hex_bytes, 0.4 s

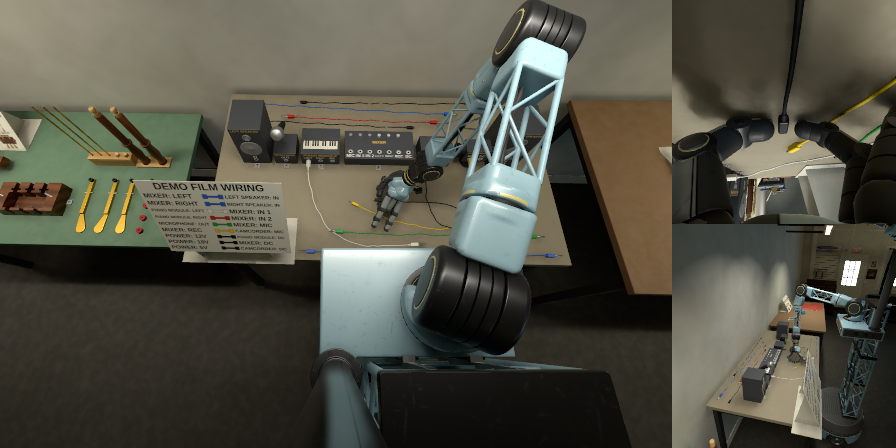R 171 1106 534, -50 86 -5, -4 -9 -100, 22, tips 0 -23 156, 30 123 158, 0 22 160, -30 125 157. Base. Head 0 69. Camera 1113, 0 93 36, 100 0 0

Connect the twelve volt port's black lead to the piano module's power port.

7FF7DE800800800800FFF8008A27AB8007AB8498006F676D8007B8844800800800800800
